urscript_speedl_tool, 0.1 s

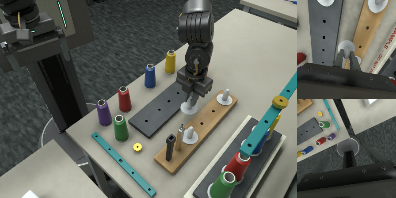R -276 383 468, 0 100 0, -82 0 -57, 110. L 147 608 536, 1 100 0, 73 -1 -68, 19. Base. Camera 715, 0 75 67, 100 0 0

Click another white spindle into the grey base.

speedl(in_tool([0.000, 0.000, 0.000, 0.00, 0.00, 0.00]), a=5) # right
rq_move(0) # right
speedl(in_tool([-0.177, -0.132, 0.008, 0.00, 0.00, 0.00]), a=5) # left
rq_move(236) # left
set_base([0.000, 0.000, 0.00])
